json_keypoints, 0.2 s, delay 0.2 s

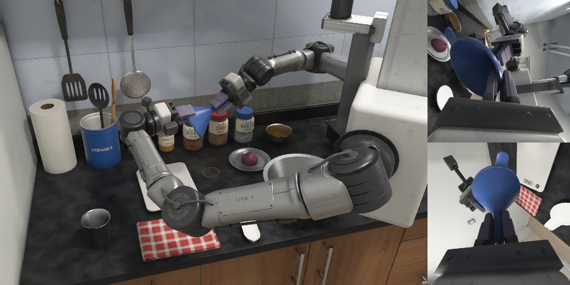R 485 -85 273, 46 75 -48, -35 -34 -87, 17. L 542 -10 274, -59 -81 2, -26 22 94, 10. Base. Camera 26 929 849, 36 -77 -54, -90 -43 1
{"right": {"points": [430.2, -174.5, 330.5, 491.8, -78.3, 289.5, 478.9, -90.9, 257.1]}, "left": {"points": [613.1, 87.1, 271.7, 538.3, -6.4, 288.2, 546.2, -12.9, 260.0]}, "base": [0.0, 0.0, 0.000]}

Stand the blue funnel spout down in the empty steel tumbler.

{"right": {"points": [430.4, -174.5, 330.3, 495.3, -75.0, 297.7, 475.8, -94.1, 248.7]}, "left": {"points": [613.2, 87.1, 271.8, 538.7, -6.7, 286.8, 545.8, -12.6, 261.4]}, "base": [-0.1, -0.1, 0.000]}
